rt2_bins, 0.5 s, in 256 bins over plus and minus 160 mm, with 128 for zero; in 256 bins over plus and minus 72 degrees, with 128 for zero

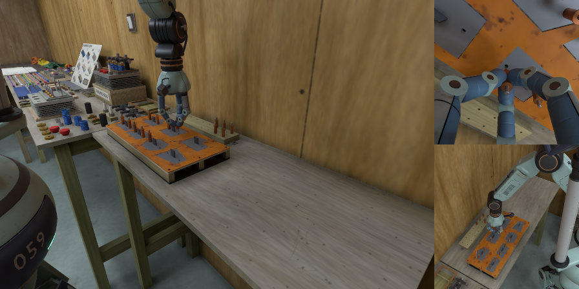R 240 412 41, 0 1 -100, -77 64 0, 3, tips 0 -9 146, 8 5 146, -9 4 146. Base. Camera 343 -292 289, 2 91 -42, 100 -3 -2

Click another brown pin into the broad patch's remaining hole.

0 128 128 123 128 128 128 186 128 128 128 128 128 128 128 128 128 128 128 128
